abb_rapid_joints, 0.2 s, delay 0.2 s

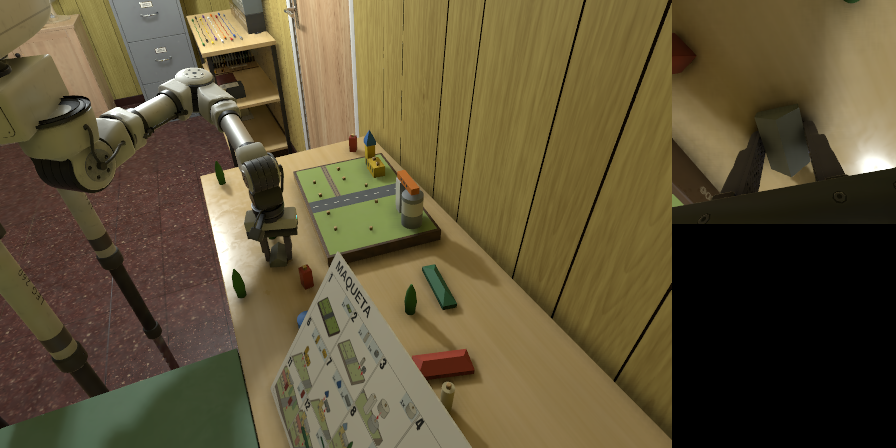R joints -63 92 104 134 99 79 25, 578 -18 14, 0 0 -100, -99 12 0, 39. Torso joints 610. Base. Camera 646 -781 686, 8 78 -62, 98 -16 -8
MoveAbsJ [-62.8,91.7,103.9,134.1,98.7,79.0,24.8], vmax, fine, tool0;
g_MoveTo 39.3;
Set_torso [609.6];
Set_base [0.0,0.0,0.0];

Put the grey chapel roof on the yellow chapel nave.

MoveAbsJ [-63.3,92.8,101.8,134.2,96.3,79.8,25.4], vmax, fine, tool0;
g_MoveTo 29.3;
Set_base [-0.2,0.1,0.0];
